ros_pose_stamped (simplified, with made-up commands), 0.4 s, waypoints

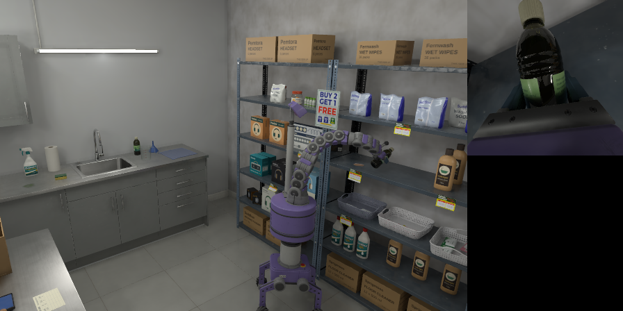R 663 120 1235, 55 55 -62, 57 -80 -20, 68. Base. Camera -312 -2328 2003, -6 95 -30, 100 6 0
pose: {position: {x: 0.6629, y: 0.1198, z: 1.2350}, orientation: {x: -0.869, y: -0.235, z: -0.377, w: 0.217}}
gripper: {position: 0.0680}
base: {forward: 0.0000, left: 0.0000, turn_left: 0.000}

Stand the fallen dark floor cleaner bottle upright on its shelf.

pose: {position: {x: 0.7105, y: 0.0477, z: 1.2571}, orientation: {x: -0.739, y: -0.274, z: -0.533, w: 0.308}}
gripper: {position: 0.0623}
base: {forward: 0.0000, left: 0.0001, turn_left: 0.000}
